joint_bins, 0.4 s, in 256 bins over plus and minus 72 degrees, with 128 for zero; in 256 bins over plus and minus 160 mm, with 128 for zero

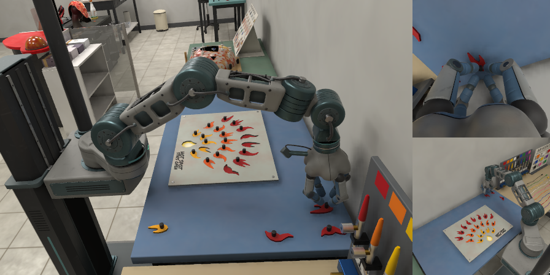R joints 46 -35 52 58 -2 63 -31, 709 -209 44, 12 0 -99, 92 39 11, 21, tips 0 -20 158, 20 0 157, 0 20 157, -20 0 158. Torso joints 582. Base. Camera 459 -831 642, -7 84 -53, 100 2 -9

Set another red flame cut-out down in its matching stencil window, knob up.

129 127 130 130 128 123 128 33 128 128 128 128 128 128 128 128 128 128 128 128 128 128 128 128
